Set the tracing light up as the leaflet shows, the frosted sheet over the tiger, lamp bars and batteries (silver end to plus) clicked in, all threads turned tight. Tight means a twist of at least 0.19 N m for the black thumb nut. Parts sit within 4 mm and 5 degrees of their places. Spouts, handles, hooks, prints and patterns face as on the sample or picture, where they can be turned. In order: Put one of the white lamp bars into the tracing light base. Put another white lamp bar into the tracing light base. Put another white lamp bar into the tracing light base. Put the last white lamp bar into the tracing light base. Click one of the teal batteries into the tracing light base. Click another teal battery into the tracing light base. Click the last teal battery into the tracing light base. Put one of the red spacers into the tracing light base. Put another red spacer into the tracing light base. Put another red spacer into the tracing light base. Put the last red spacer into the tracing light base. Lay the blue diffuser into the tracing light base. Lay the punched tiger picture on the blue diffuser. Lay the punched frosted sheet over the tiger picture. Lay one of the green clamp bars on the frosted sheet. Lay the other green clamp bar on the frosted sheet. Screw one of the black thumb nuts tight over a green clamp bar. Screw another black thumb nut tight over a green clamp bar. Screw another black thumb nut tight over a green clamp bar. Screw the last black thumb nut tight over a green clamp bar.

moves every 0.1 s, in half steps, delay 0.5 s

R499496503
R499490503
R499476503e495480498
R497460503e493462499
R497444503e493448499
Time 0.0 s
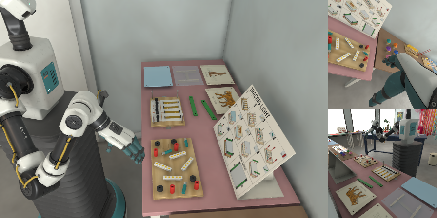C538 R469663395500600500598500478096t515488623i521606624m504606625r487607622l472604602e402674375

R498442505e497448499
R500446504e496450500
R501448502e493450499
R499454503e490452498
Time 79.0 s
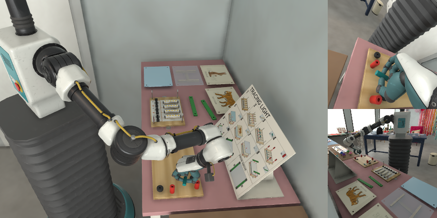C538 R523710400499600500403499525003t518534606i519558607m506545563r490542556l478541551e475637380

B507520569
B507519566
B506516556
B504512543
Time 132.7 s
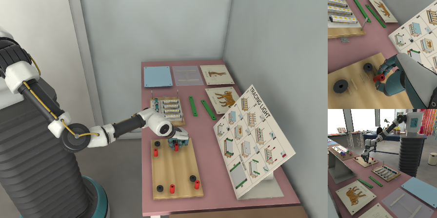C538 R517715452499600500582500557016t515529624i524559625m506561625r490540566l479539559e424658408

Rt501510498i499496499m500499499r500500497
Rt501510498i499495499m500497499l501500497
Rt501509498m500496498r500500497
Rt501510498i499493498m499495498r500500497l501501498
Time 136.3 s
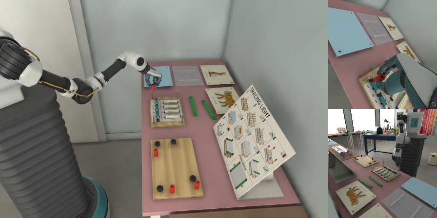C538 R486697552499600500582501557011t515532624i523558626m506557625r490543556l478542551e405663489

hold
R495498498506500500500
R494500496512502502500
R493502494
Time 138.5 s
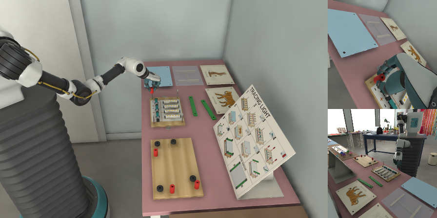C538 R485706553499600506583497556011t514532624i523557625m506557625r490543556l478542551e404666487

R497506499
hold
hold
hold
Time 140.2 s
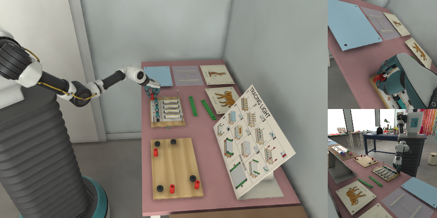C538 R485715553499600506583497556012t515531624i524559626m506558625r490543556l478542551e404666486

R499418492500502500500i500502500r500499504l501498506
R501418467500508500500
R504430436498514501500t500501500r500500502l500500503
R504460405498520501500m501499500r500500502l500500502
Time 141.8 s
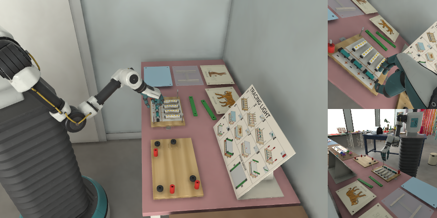C538 R489700502501600503597498523031t515524624i524570626m507570625r490540566l478539559e403679452

R507512387498524501500
R506510389498522501500
R506510394498522501500
R506508404498520501500
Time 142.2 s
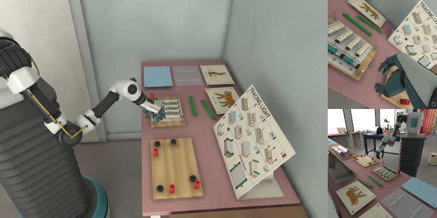C538 R490703479500600502600499507031t515524624i524570626m507570625r490540566l478539559e405678429

R504508420498518501500
R504512442498512501500
R503516464498508501500
R502512484
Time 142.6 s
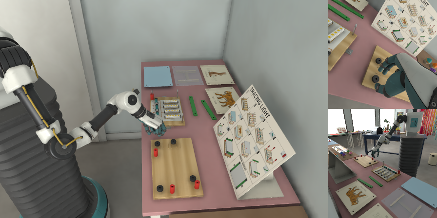C538 R492705457500600501600500491031t515524624i524570626m507570625r490540566l478539559e408667404

hold
R498498501
hold
hold
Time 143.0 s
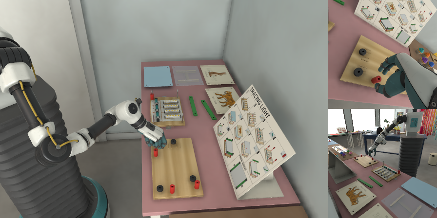C538 R493708444499600500598501482031t515524624i524570626m507570625r490540566l478539559e410656392

R503506503499502498500
R505514502497502499500
R503524503
R502526504
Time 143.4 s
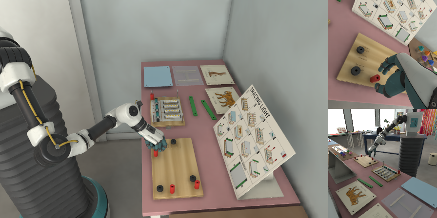C538 R493709444499600500598501482031t515524624i524570626m507570625r490540566l478539559e410656391

R499522503
R499512503
R498504501
hold
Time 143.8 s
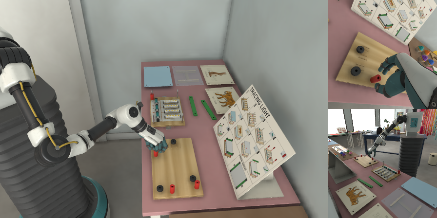C538 R493712443500600499598500481031t515524624i524570626m507570625r490540566l478539559e409660394

hold
hold
hold
R500498504
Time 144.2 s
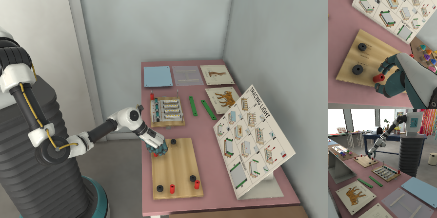C538 R493715444500600499598500481031t515524624i524570626m507570625r490540566l478539559e407663397

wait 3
Rt500504500i500494500m500495500
hold
Rt500504500i500494500m500495500
Rt500504500i500494500m500495500
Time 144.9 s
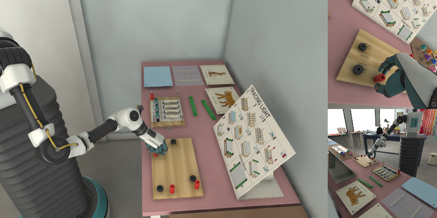C538 R494715444500600499598500481031t515524624i524570626m507570625r490540566l478539559e407663397

Ri500494500m500495500
Rt500504500i500494500m500495500
Rt500504500i500494500m500495500
Rt500499500i500497500m500494500
Rt500504499i499497499m499498499
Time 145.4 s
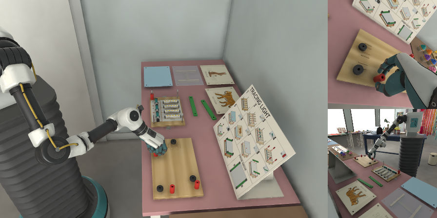C538 R494715444500600499598500481021t515528624i524564626m507564625r490540566l478539559e407663397

Rt501510497i499496498m499497498r500500498l501500499
Rt501515496i499495498m499497497r500500497l501500497
Ri499495498
Rt502513497i499493498m500494498r500500497
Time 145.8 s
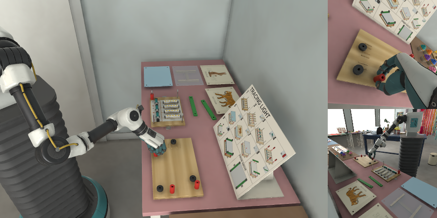C538 R494715444500600499598500481014t515530625i524558626m507559626r490540566l478539559e407663397

Rm500494498r500500497l500500498
Ri498492497m500493497l500500498
Rt502512496r500500497l500501498
hold
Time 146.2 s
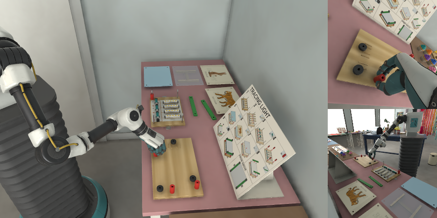C538 R494715444500600499598500481012t515531624i524557626m506559625r490540564l479539557e407663397

Rt502513496m500494498r500501497l500501498
R502488506
R505474511500498500500
R513466527500496500500r500501498l500501498
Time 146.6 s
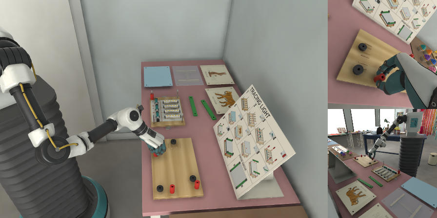C538 R493715444500600499598500481011t515532624i524557626m506558625r490540561l479539555e407663397

R526468548500494500500
R541474572500492500500
R551474592500488500500r499502499
R555472601500486500500
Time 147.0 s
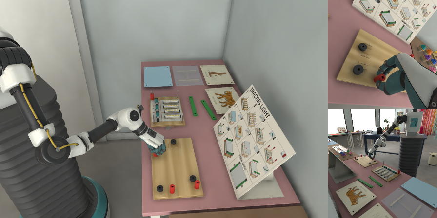C538 R494715444500600499598500481011t515532624i524557626m506558625r490541558l479541553e408663397

R558470604500486500500
R558470604499488498500
R558470604499488498500t503514496
R557470602499486498500i498492497m500494497
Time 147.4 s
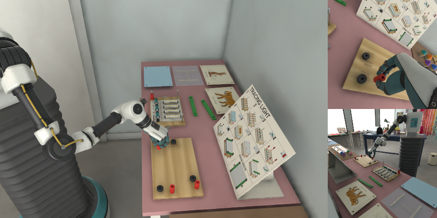C538 R500709454500600499599500485011t515532624i524557626m506558625r490542556l478542551e412670413

R556468600499486498500
R552470593499488498500
R546472585499490498500
R536482565502492499500
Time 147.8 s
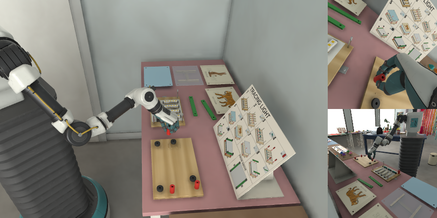C538 R510705471499600499600500493011t515532624i524557626m506558625r490543556l478542551e418672433

R525494544502494499500
R512504523
R504502509499498498500t501510497i499494498m500496498
hold
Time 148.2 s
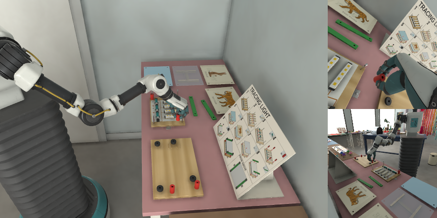C538 R522700491500600498600500502011t515532624i524557626m506558625r490543556l478542551e426665456

hold
hold
hold
R496496500
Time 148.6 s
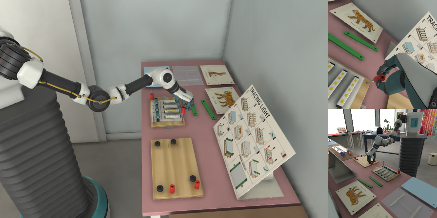C538 R528699501500600499600500507011t515532624i524557626m506558625r490543556l478542551e430657467

R495496498
hold
hold
hold
R493496499504500498500
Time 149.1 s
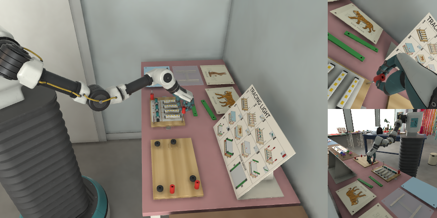C538 R528699501500600498600500507011t515531624i524557626m507558625r490543556l478542551e430657467

R490496498506500498500
R490498498506500498500t503510497
R496500500
R498504501
R498506501
